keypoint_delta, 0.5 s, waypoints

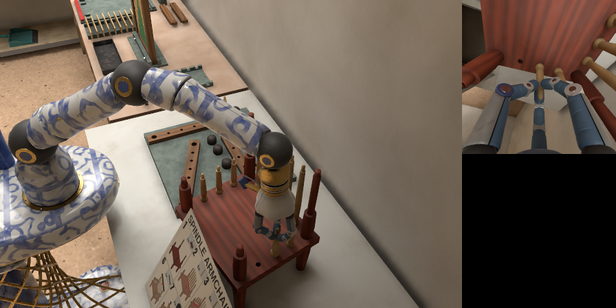R 100 828 614, 7 100 -7, 94 -5 33, 6, tips 0 -8 145, 10 6 145, -11 7 145. Base. Camera 1064, 0 68 73, 100 1 0

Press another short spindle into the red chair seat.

R499511501470502488532499510t500530477i463478462m538479461 B499500500
